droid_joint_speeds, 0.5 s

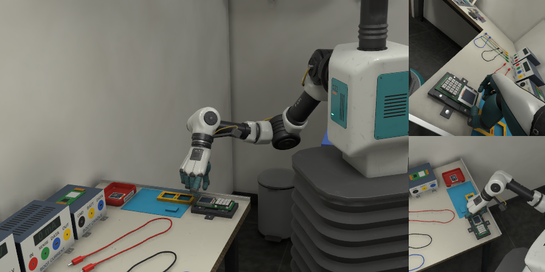R joints 7 39 105 -112 82 133, 392 -211 903, 0 0 -100, 52 86 0, 21, tips 17 22 107, 17 72 108, 6 44 74, -10 40 63, -22 39 57. Torso joints 366. Base. Camera 588 1026 1545, -16 -93 -34, -98 19 -5

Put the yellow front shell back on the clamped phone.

[0.42, 0.02, -0.62, 0.08, 0.14, -0.37, 0.59, -0.003, -0.020, 0.016, -0.002, 0.020, 0.017, 0.000, 0.000, 0.000, 0.000, 0.000, 0.002, 0.001, 0.000, 0.003, 0.000, 0.000, 0.000, 0.000]
